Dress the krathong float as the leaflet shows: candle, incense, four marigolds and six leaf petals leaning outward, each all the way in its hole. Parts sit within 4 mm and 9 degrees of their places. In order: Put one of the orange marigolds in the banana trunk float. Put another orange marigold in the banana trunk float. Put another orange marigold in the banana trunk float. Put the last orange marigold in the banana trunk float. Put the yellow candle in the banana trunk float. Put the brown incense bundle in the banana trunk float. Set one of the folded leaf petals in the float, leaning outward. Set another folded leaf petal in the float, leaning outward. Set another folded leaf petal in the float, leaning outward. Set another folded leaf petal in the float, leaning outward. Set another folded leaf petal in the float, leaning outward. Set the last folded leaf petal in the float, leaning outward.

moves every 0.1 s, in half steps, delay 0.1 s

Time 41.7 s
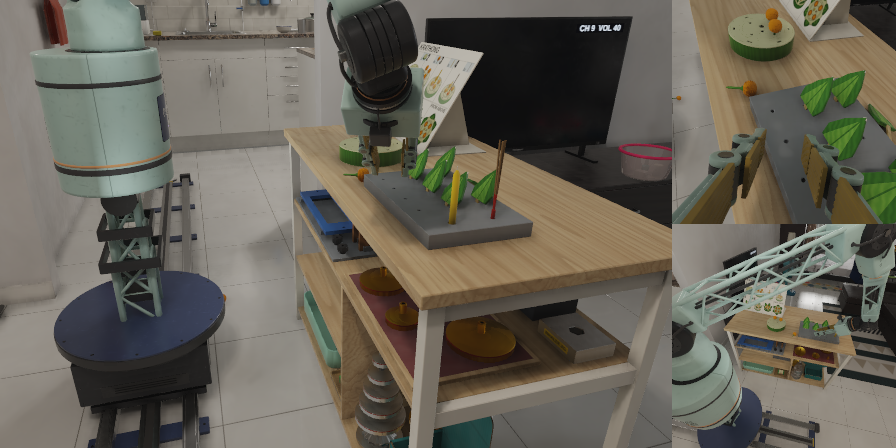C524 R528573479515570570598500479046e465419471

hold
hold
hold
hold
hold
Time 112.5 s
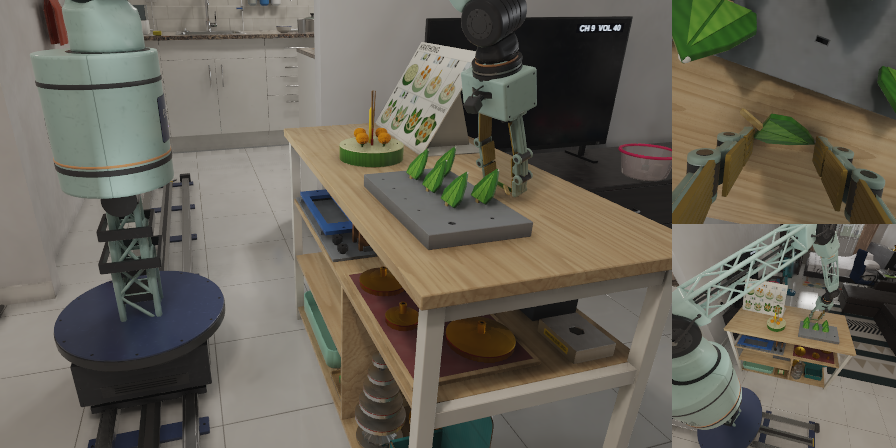C524 R594587501525594525448491585073e498424515

R538500483519472479500
R537500484519474479500
R537500484518474478500
R535500485516474474500
R533500486517476471500
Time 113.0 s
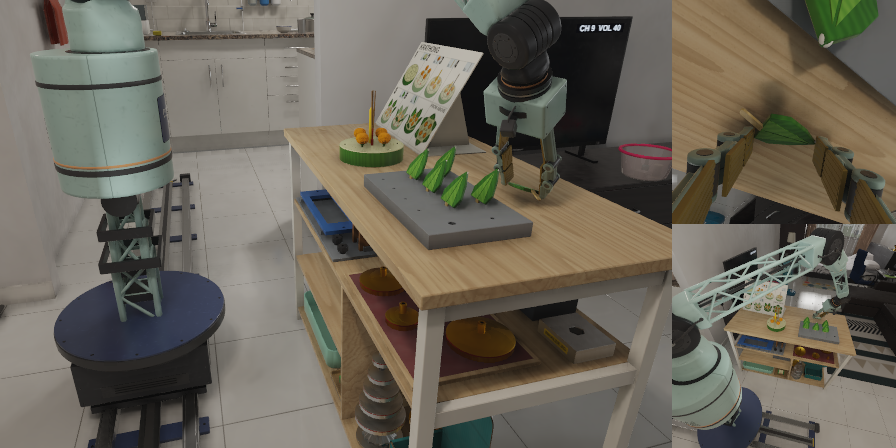C524 R604587496529584545426491566073e498441503

R533502486515478472500
R529502486513478473500
R526502489511480472500
R523502488510486475500
R521504489506492481500
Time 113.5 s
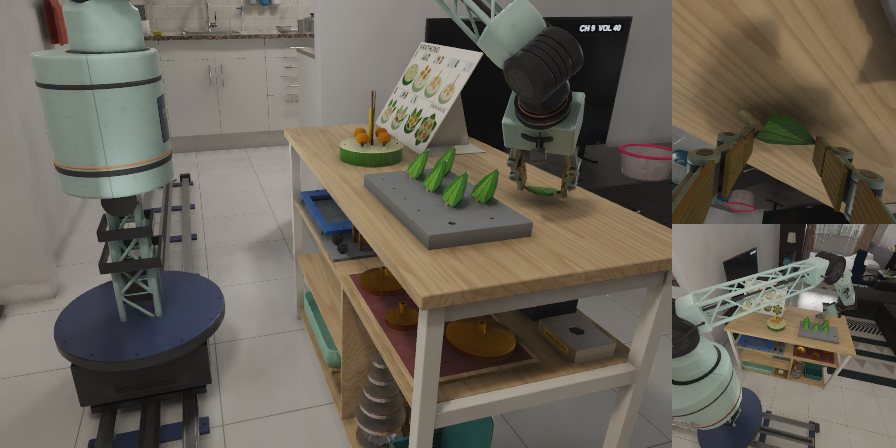C524 R611587493536573559413503550073e498459494

R518508491503496487500
R513510495
hold
hold
hold
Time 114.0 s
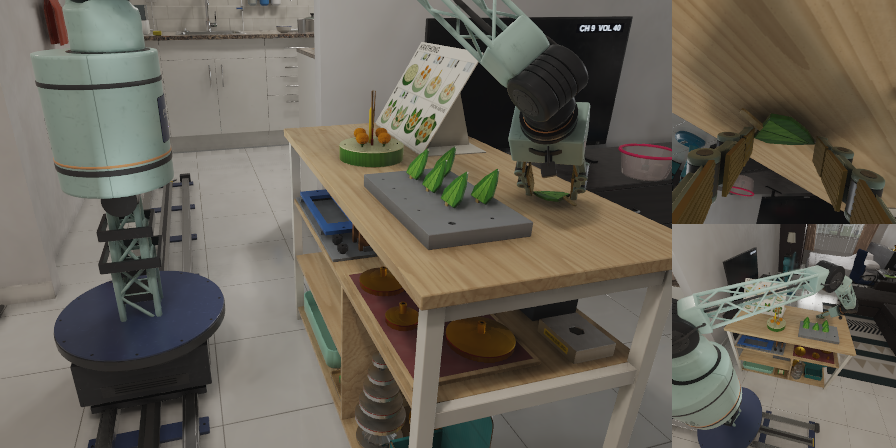C524 R614589492538570561412506548073e498465493

R502500499
hold
R500500500500500500511
R500500500
hold
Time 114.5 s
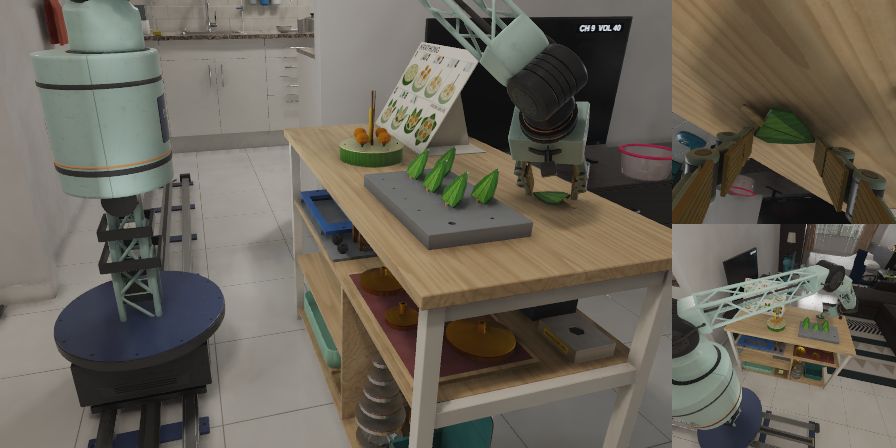C524 R614589492539570560413507548081e498464493

hold
R500498500
R497486495
R493474490
R492464488502510504500
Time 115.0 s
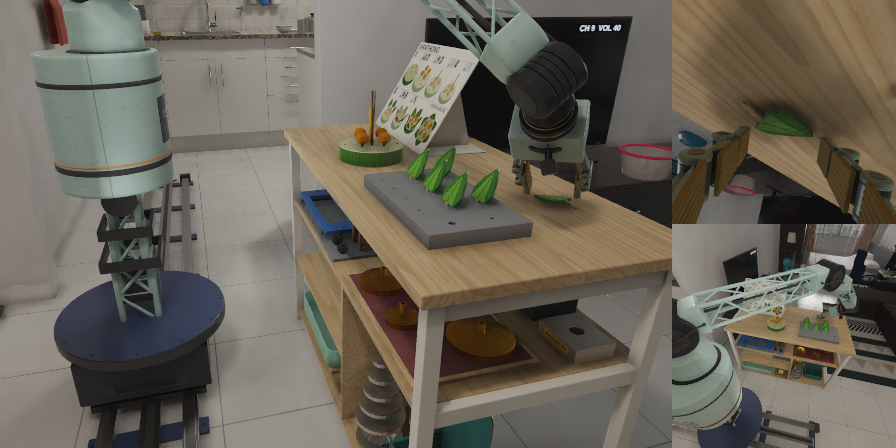C524 R614587491539570560413507548084e498464493

R490468489503520510500
R492474493504528512500
R496484496503534514500
R497490499501536515500
R496488502501536515500
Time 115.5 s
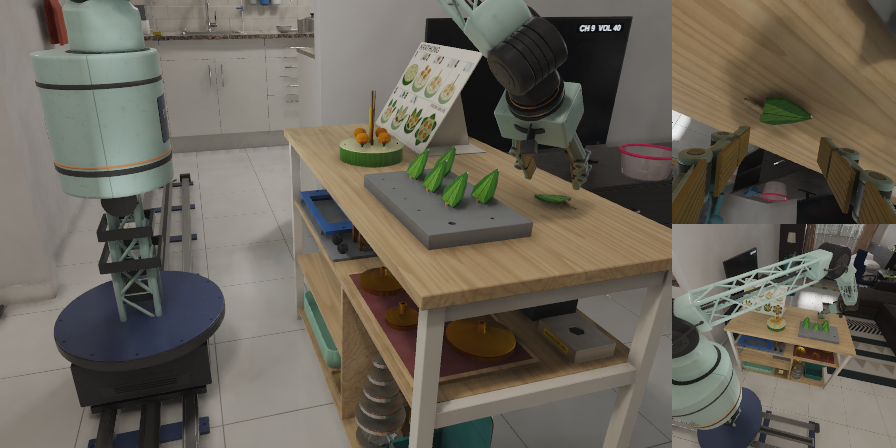C524 R612580489546571552427498568084e495448493

R495490503501536515500
R496490504498536514500
R496490506498536514500
R496490504498536514500
R496492504497536513500
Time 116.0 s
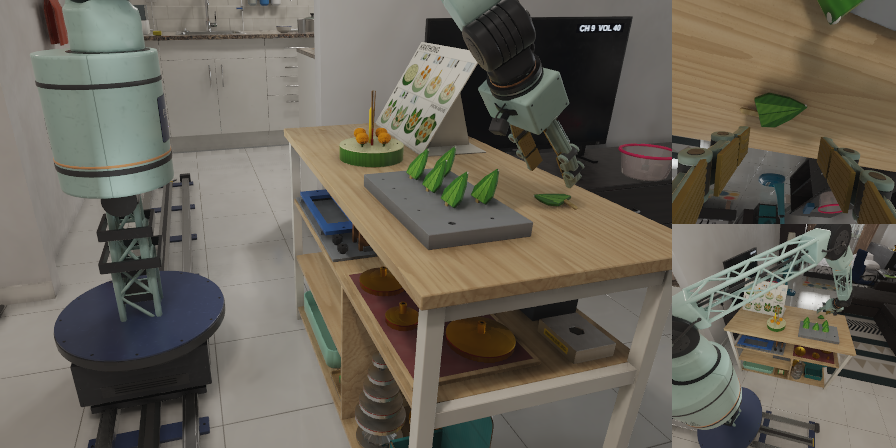C524 R611577490553577536455489589084e493431500

R496492509497536513500
R494494510496536513500
R496494509495538512489
R496492511494538510500
R496494509494538510500
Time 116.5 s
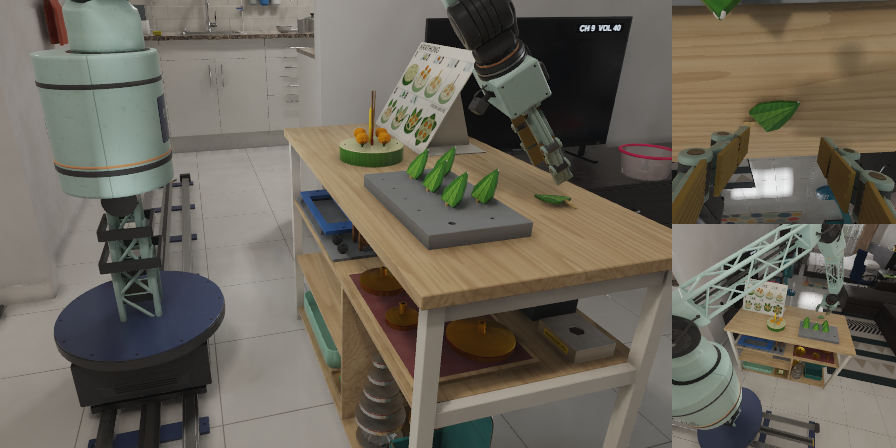C524 R610575492555582516490488599084e494418511

R495496512495538507500
R495496512494538505500
R495496512492538506500
R495496512491540505500
R495496512490540503500
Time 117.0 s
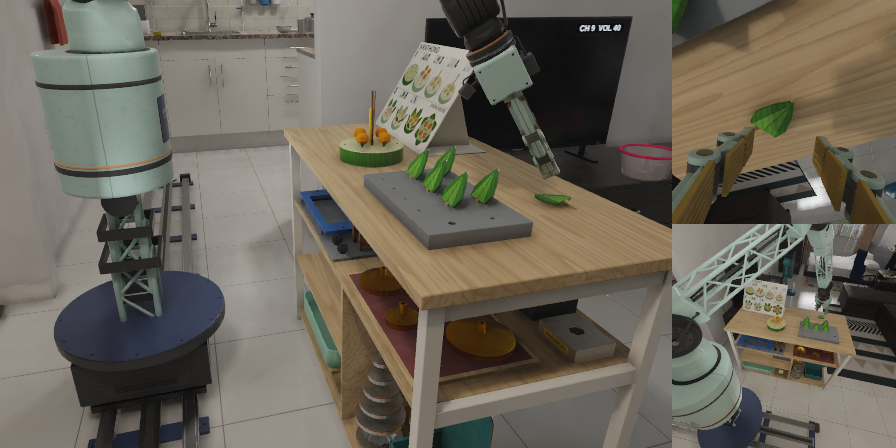C524 R609574494553585493526491596073e495410524

R492500515490540503500
R494502514489538501500
R494504514488538499500
R498506510487538497500
R501512506487538497500
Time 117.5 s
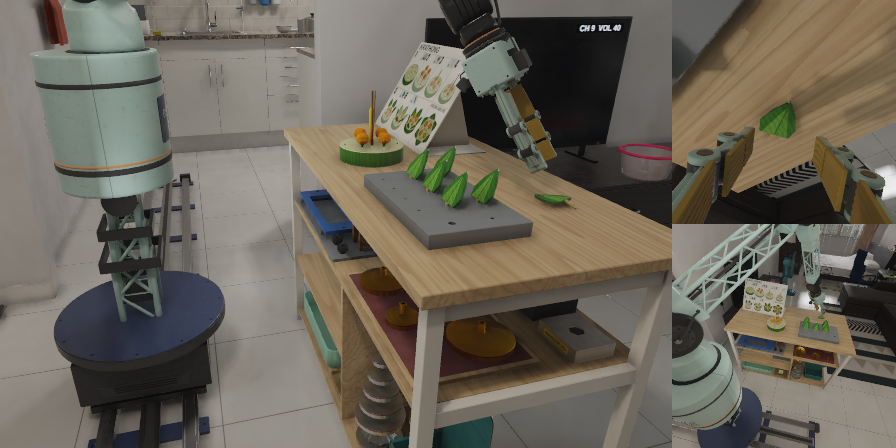C524 R607573497546583470558497581073e499408539

R504514500488534495500
R507514496490530494500
R510514493492518497500
R510518493496508500500
R508514494
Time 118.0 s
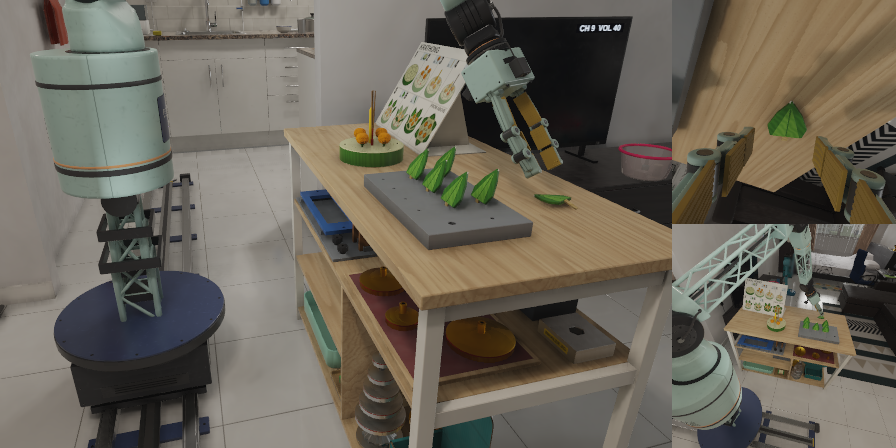C524 R608577496540579454576500565073e505415549

hold
hold
hold
hold
hold
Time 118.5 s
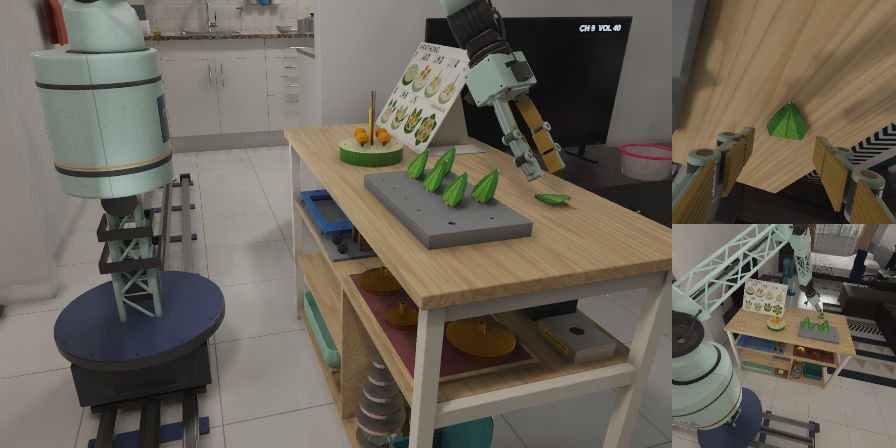C524 R609578496539579453577500564073e506417549

hold
hold
hold
hold
hold
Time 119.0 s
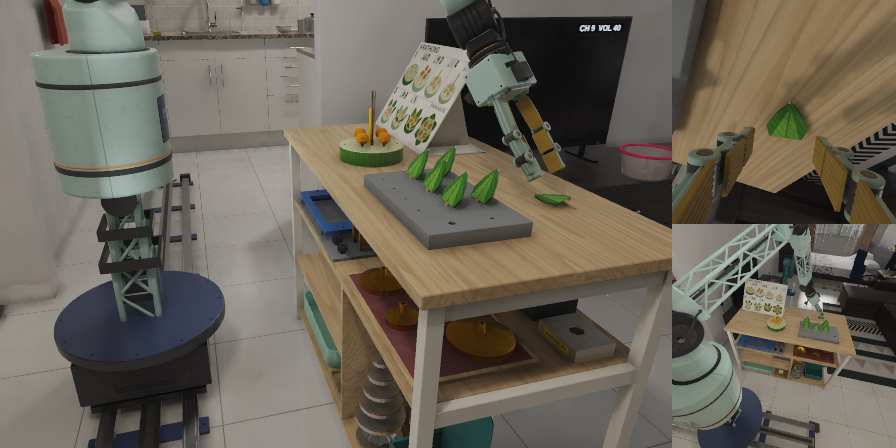C524 R609578496539579453577500564073e506417549

hold
R508512494
R518524487
R523540479501500497500
R523540475
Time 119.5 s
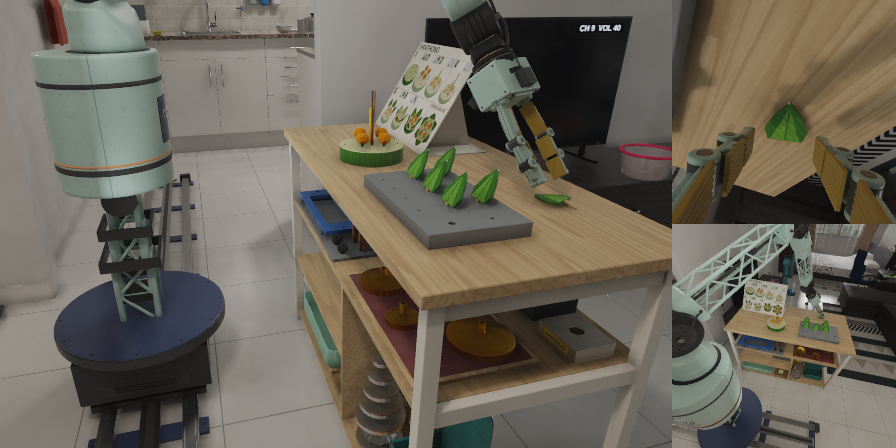C524 R611582494539579453577500564073e507420548

R519536479
R515526486
R509512491
hold
hold
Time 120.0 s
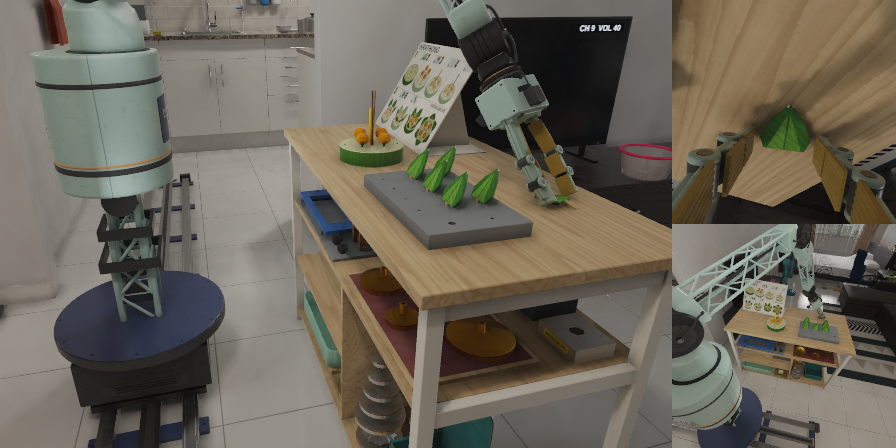C524 R615589489540579453577499564073e510430545

R501498502500498500477
hold
hold
hold
hold
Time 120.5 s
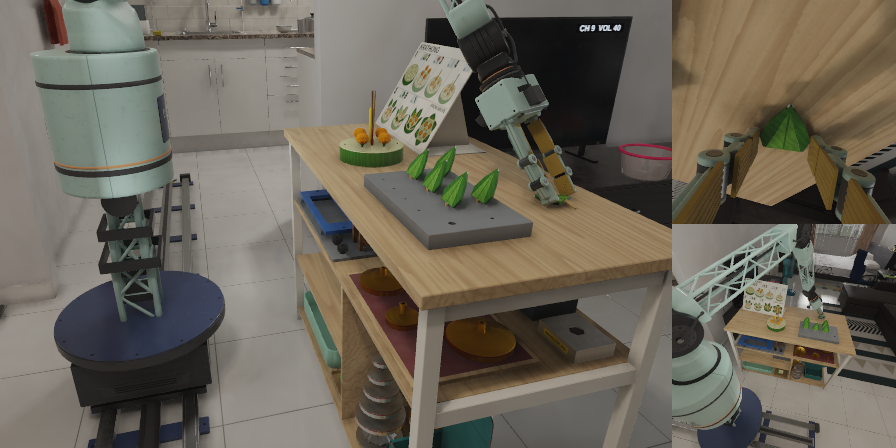C524 R615589490540579453576499565060e510429545

hold
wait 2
R500484500
R496466502500502500500
R485440514503504501500
R475426531505506502500
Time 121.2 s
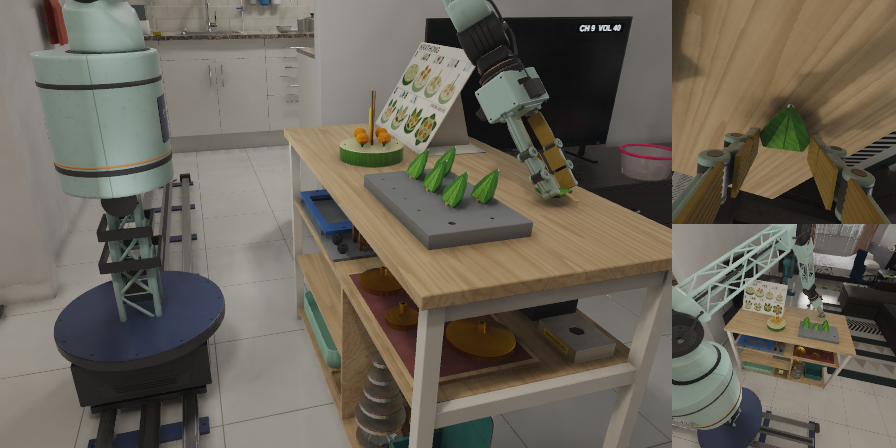C524 R614584490540579453577499564060e509426545

R458422550512514505500
R446432566520520508500
R439444574522522509500
R436452573525522510500
R437462574530522512500
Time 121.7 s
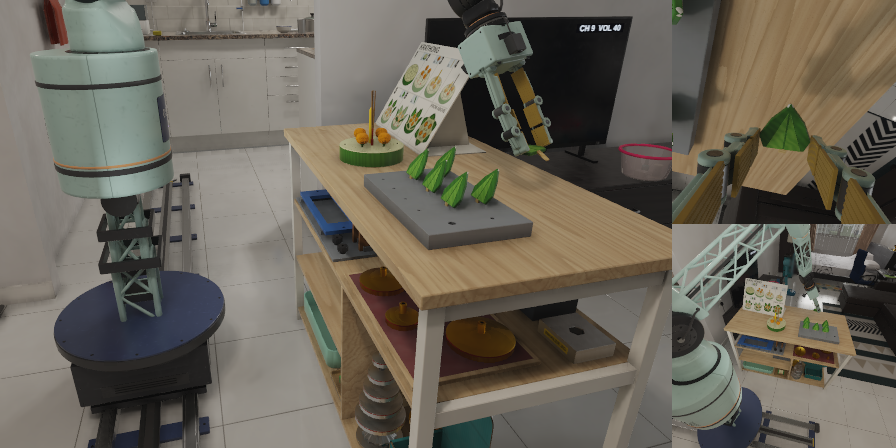C524 R602565505533585459585492552060e501405552

R438464576532522511500
R436466577534520510500
R434470578536520509500
R436472577538520508500
R437472579538518508500
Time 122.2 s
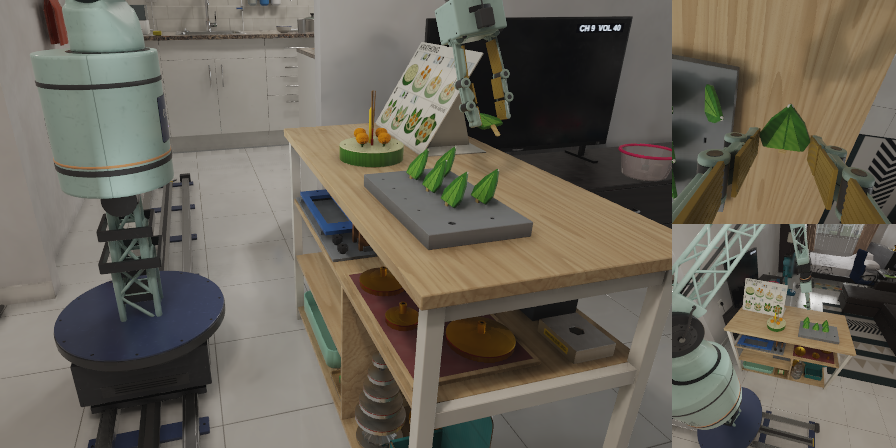C524 R584556525523595478594485531060e490388557

R435474580539518507500
R435476580541520506500
R438478576541520506500
R438478576540520504500
R437482579539520503500
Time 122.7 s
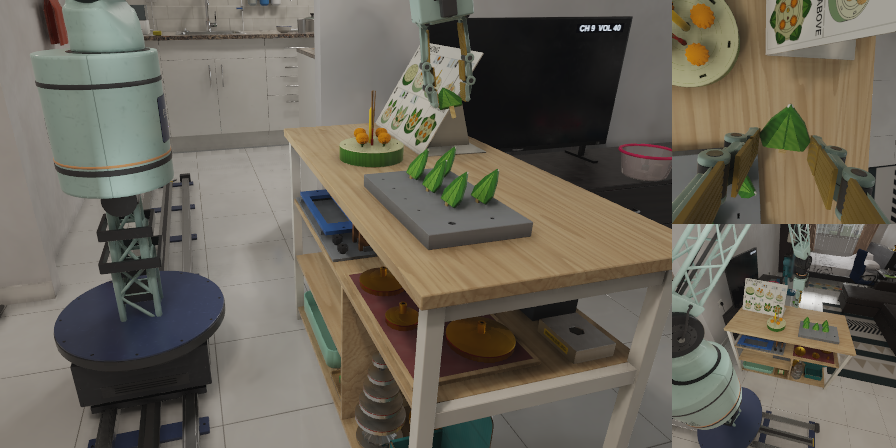C524 R567549546518598504598481508060e480375556

R437486579539520503500
R437490579539522503500
R436494582538522503500
R434504583535524503500
R438518581533524503500
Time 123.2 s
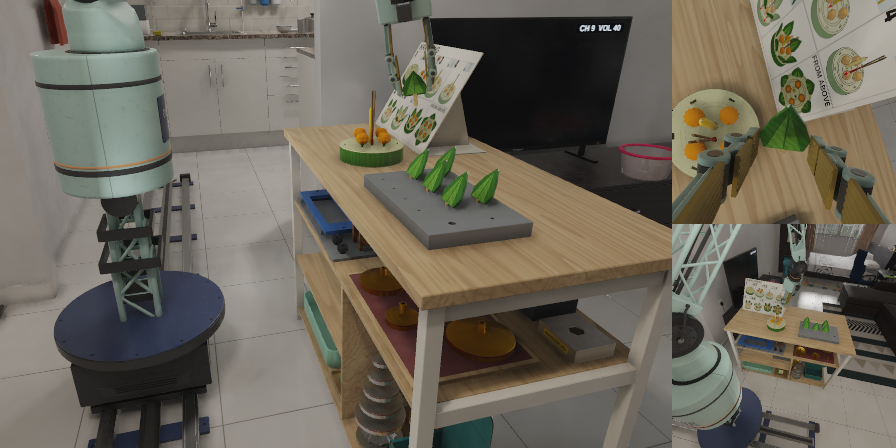C524 R549546567522593529597484481060e471367555

R439532575530524505500
R443552569525524510500
R453572557522522512500
R472582537514514511500
R487574518508506507500
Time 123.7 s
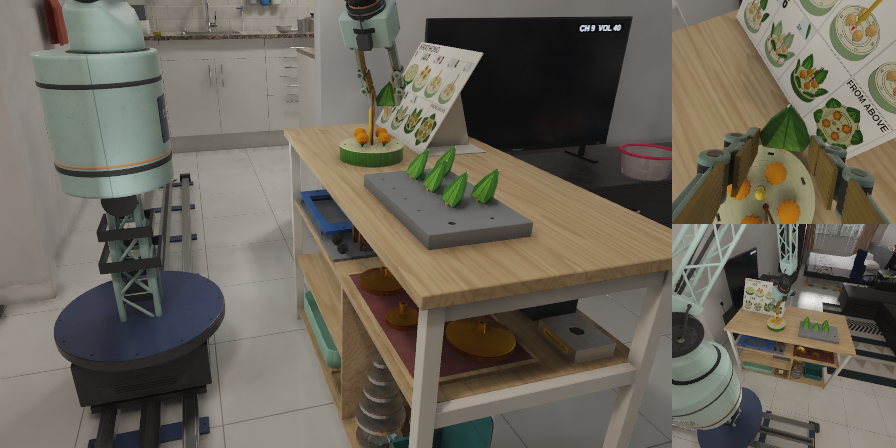C524 R534559585524587543590496457060e476372556

R495552507504502504500
R498528501
R499512498
hold
hold
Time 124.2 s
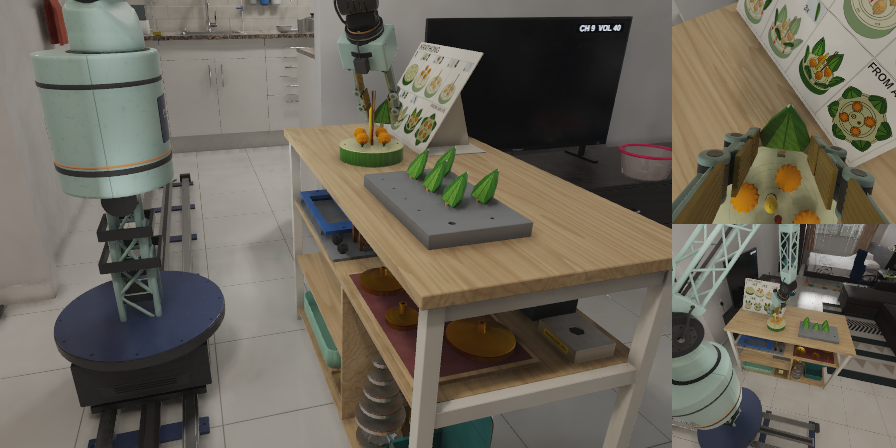C524 R533569586522586545590500456060e485382554

R500508500498502501500
R499516498
R501522497
R499522498
R500526500
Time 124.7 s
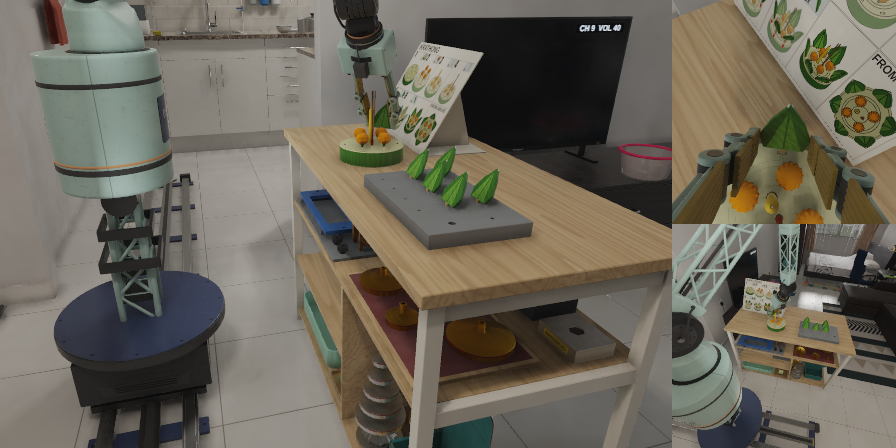C524 R533573586522587544589500455060e487384554

R501526502
R501524502
R500518500
hold
hold
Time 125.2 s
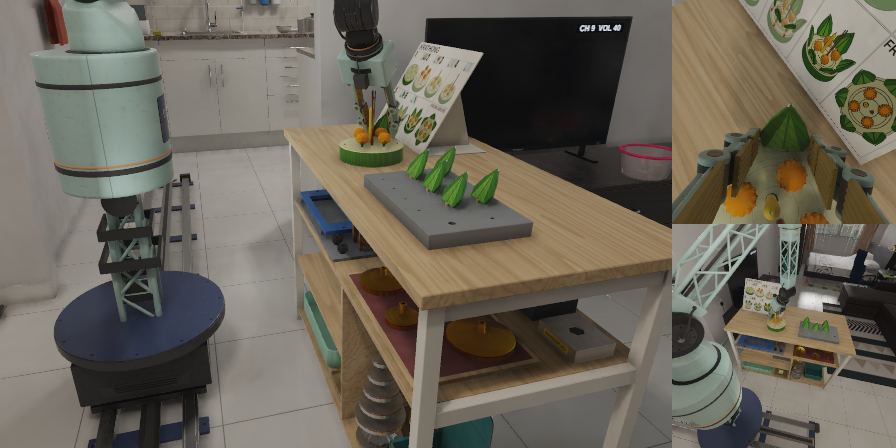C524 R533579586522587545589500455060e491390553

R500502500498500501510
hold
hold
hold
R500498500
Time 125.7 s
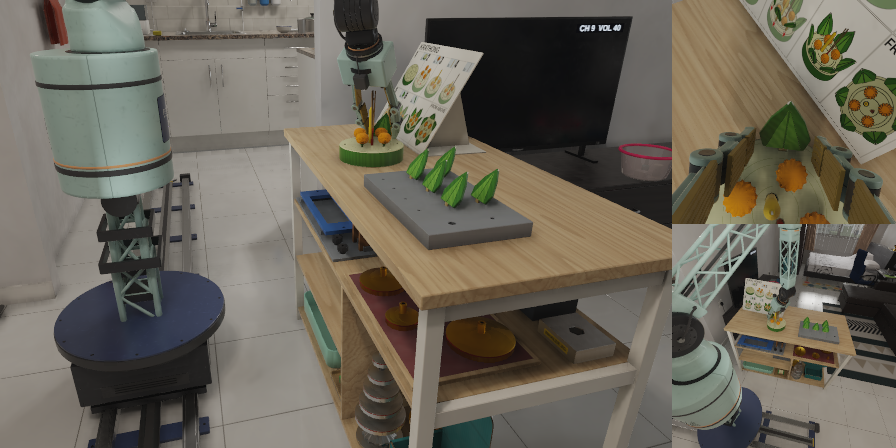C524 R533579586522587544589500455070e491390553

R498486496
R496470493
R493444486499498498500
R490426480497492495500
R489424479495482489500
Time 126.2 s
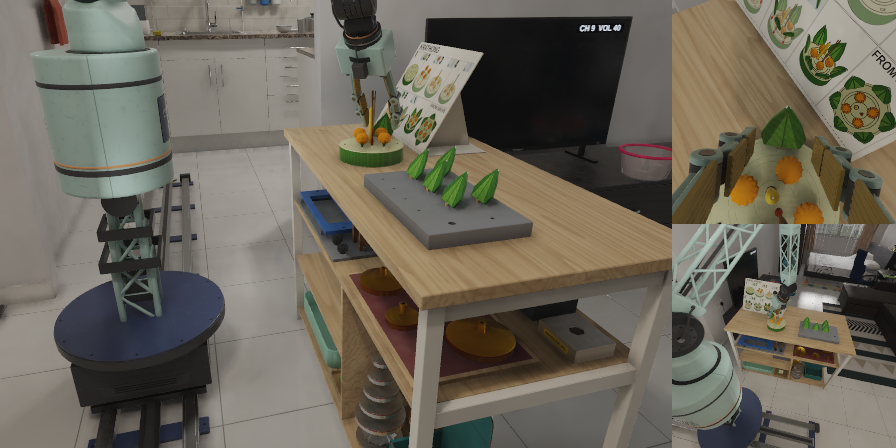C524 R532570584523587544590498456070e486384553

R490436480493472486500
R490450480491468487500
R488456477489466488503
R488460472489466488500
R486464469490466489500
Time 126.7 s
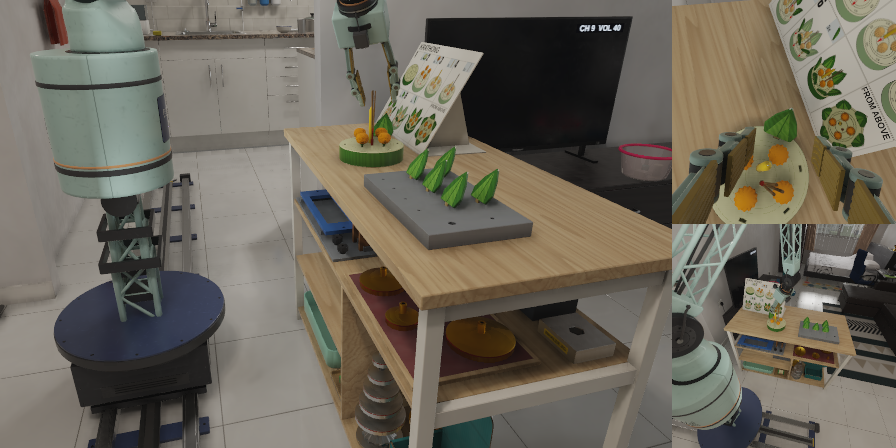C524 R529554578524588542597483482072e473369551

R485472461490466489500
R484484454488466490500
R484494450487466493500
R487504448487466493500
R494510445487466493500
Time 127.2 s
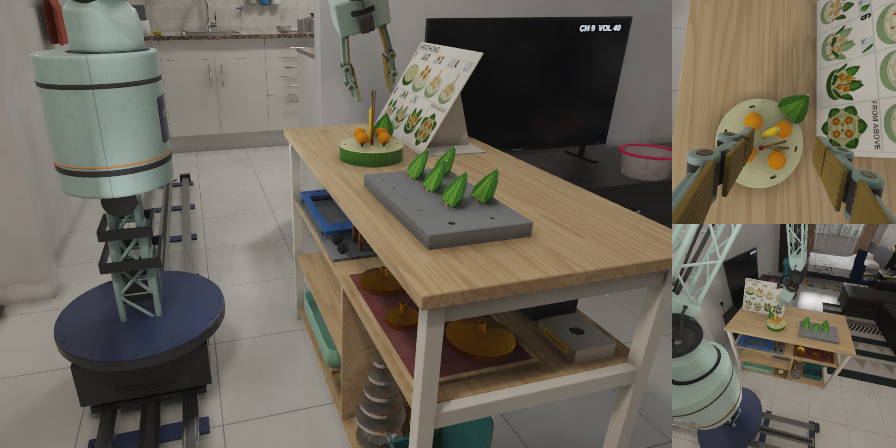C524 R525549566520589540595472516073e466364546

R500510446487466493500
R508510449487466493500
R513510451486468494500
R519510453485468492500
R520508456487468491500
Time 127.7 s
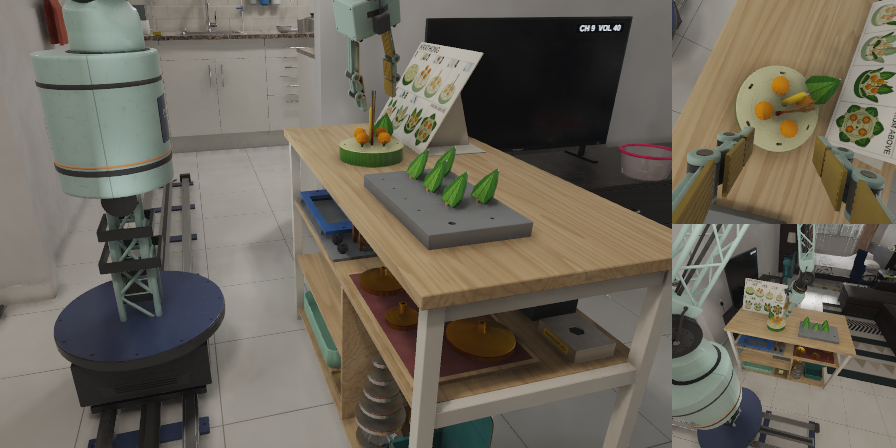C524 R527551550514593535580468551073e467367538

R523508457487468491500
R525508461485466492500
R526508462485466492500
R528506463485468492500
R528506463485468492500
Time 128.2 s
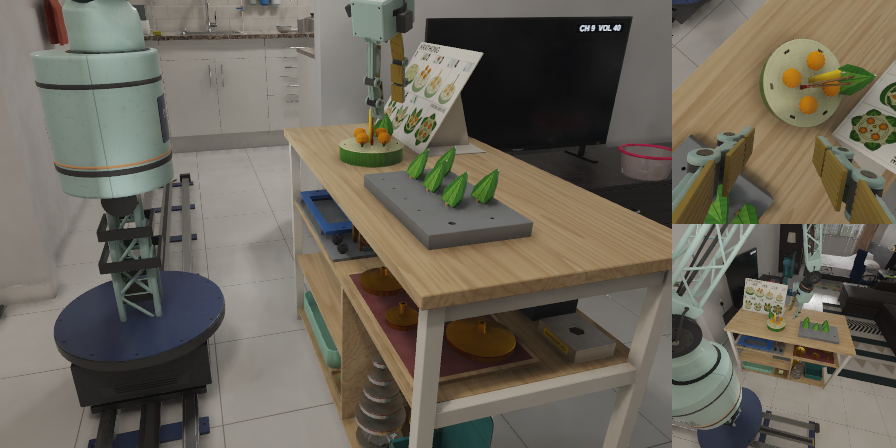C524 R534553539511595529556470577073e470371536

R530508467486466494500
R530508467486466494500
R530508467486468494500
R531506469485468492500
R533508468483466493500
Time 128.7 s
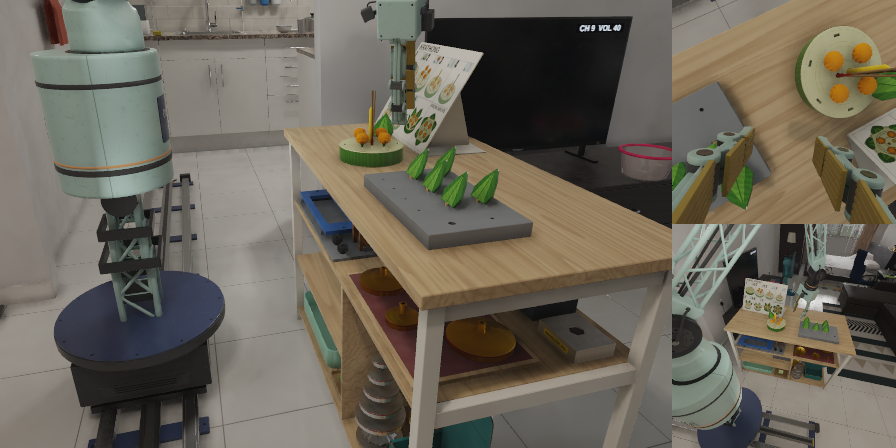C524 R541555531508597521530477593073e473374536

R531508469484466495500
R533506468485466496500
R533508468485468496500
R531510469485468496500
R533514468484466495500
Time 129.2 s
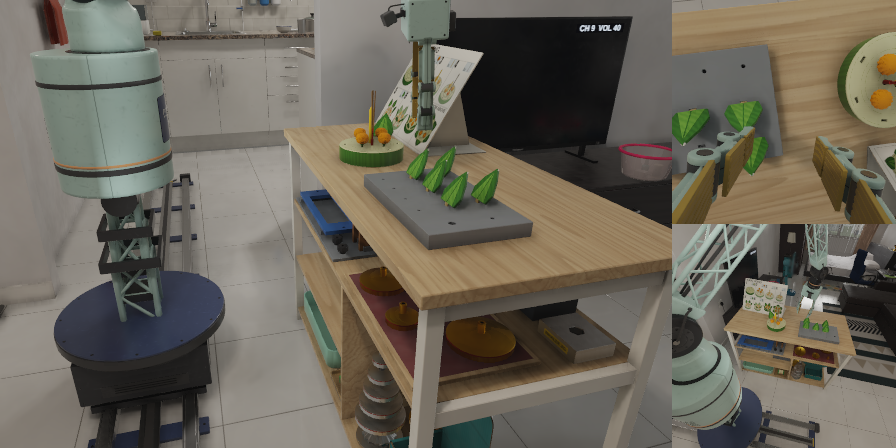C524 R550557522506599512497489599073e477379536

R537518466485468496500
R537528466487474497500
R537538468490480498500
R523538479493490499500
R508528494
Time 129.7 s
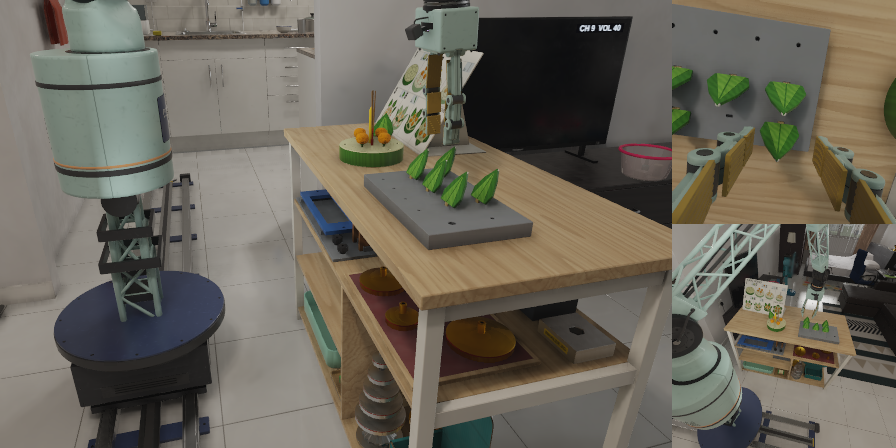C524 R560564513505600504472498596073e484387535

hold
R499504503
hold
R500500500
R502504499
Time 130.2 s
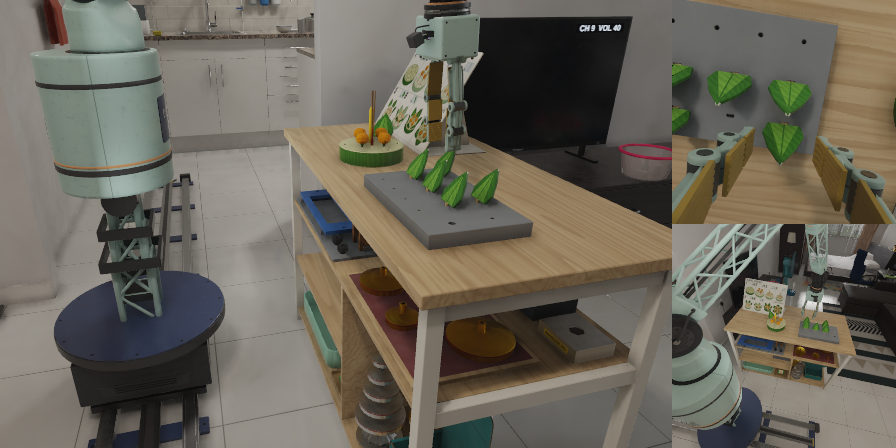C524 R560567513506600502472499596073e486390535

R502516499499500498500
R503532501
R504546503499502498500
R505554502
R504546500
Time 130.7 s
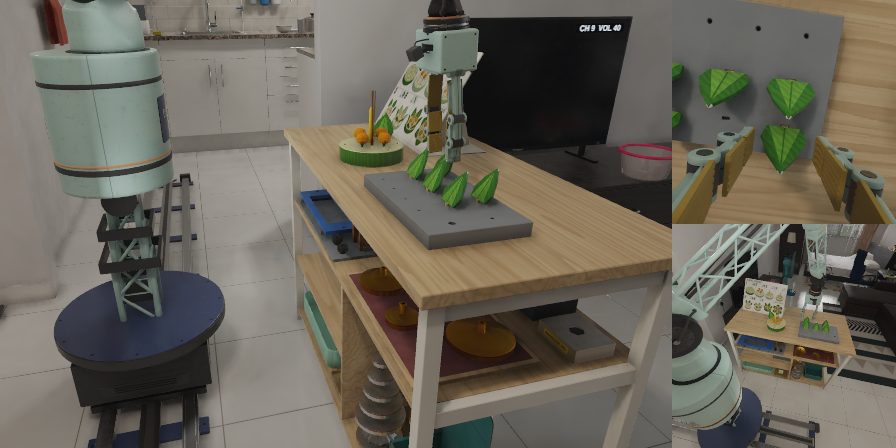C524 R561576514507600502473500596073e490396534

R502534499
R500516500
R500506500
hold
R500500500499500498477
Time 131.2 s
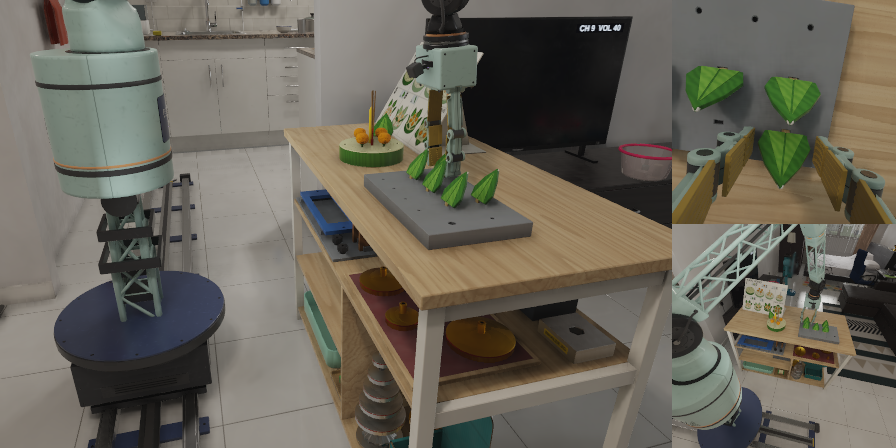C524 R562581513507600502473500596073e492399533

hold
hold
hold
hold
hold
hold
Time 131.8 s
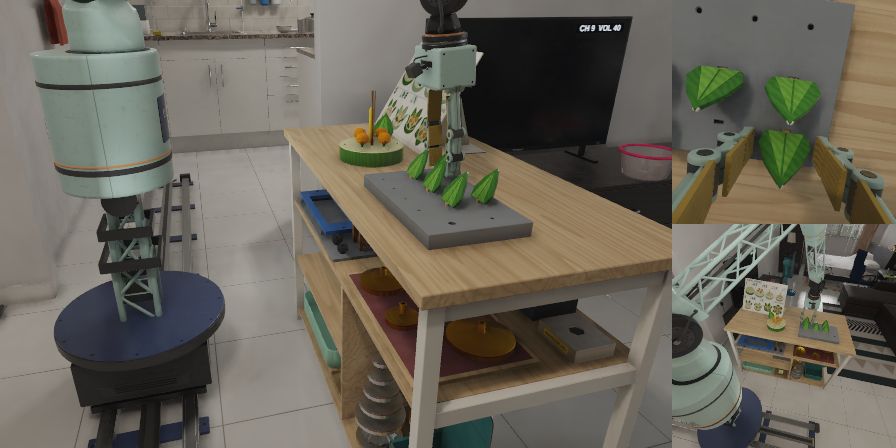C524 R562581513508600502473501596063e492399533

hold
hold
hold
R500486500
R501470502
R502446504500502500500
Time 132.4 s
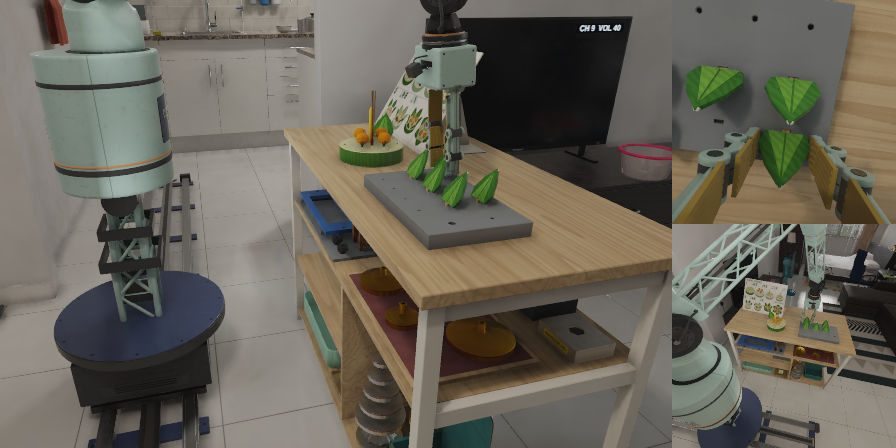C524 R562580513508600502473501596060e492398534

R501434506498508501500
R494438514498520501500
R488452524497530499500
R481468534497534499500
R478476540498536501500
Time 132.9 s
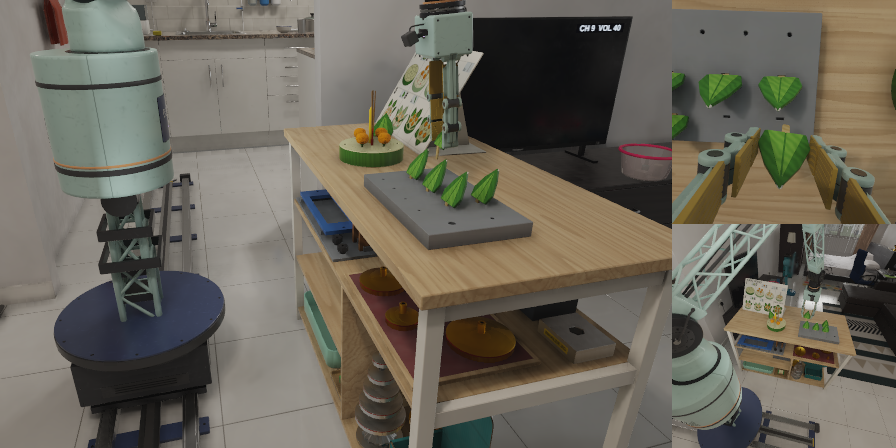C524 R561565517510600499487502599060e485386539

R477484543498538501500
R477490543498538501500
R473492545498536501500
R473494545500536500500
R473498545500538500500
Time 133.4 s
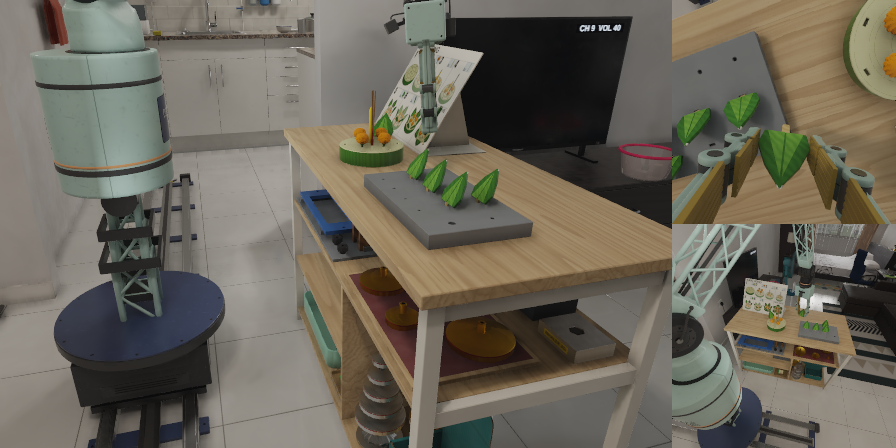C524 R554561528510599493522504597060e481379549

R472502546500538500500
R472502548502536499500
R474502547502536499500
R472504546502538499500
R473506545503538496500
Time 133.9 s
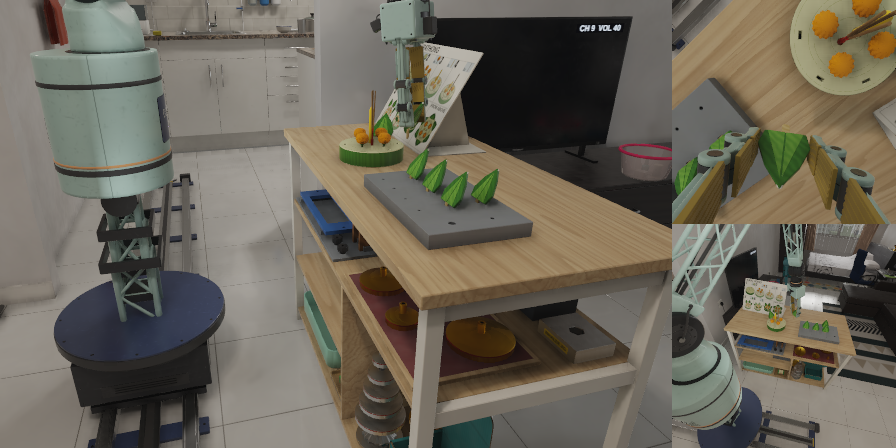C524 R546561541509599490555503584060e480375559

R472508546503536496500
R472512546504536498500
R475520544503530501500
R479526538502524504500
R485528523502514504500
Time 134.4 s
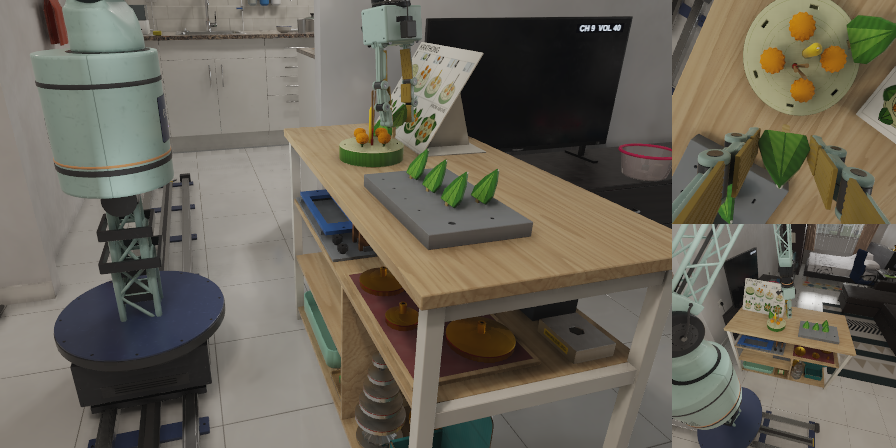C524 R539564553509599489579500561060e480374567

R494526510
R499516503502500499500
R500504500
hold
hold
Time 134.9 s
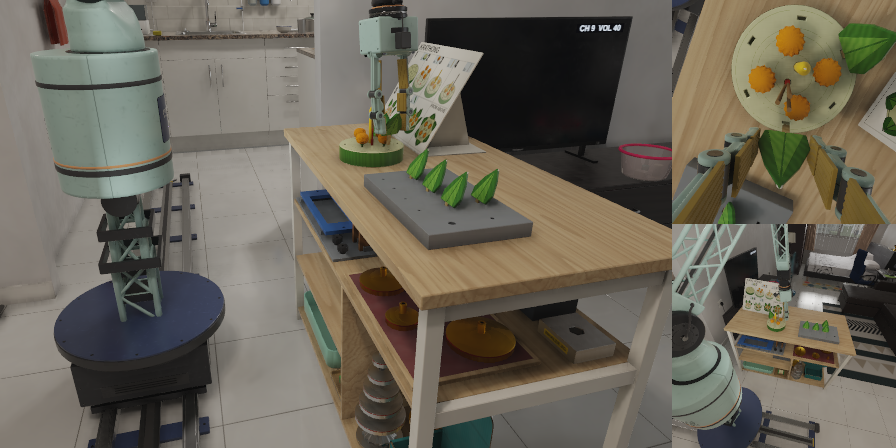C524 R537569556507599489583501556060e483377569

R502510499
R503518501498500501500
R503522501
R500522500
R499524498
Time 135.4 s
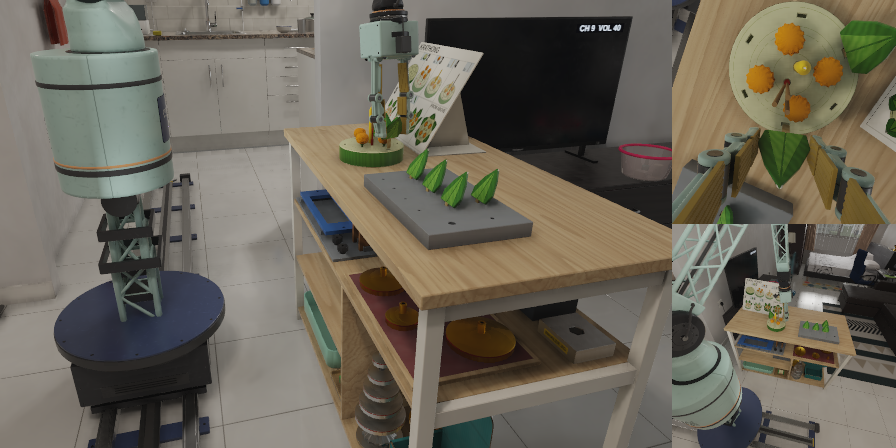C524 R537572556506599488583502556060e486381569

R500528500
R500524500
R500518500
R500508500
R500502500
